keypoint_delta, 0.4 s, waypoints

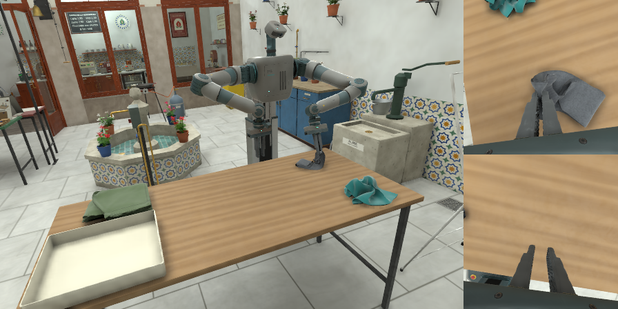R 121 611 1432, 1 100 1, -93 1 -37, 24. L 482 650 1496, 10 92 -39, -99 4 -16, 7. Base. Camera 728, -3 39 92, 100 7 0

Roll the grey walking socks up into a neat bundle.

R500500500 L463497513520492486511486479 B500500500
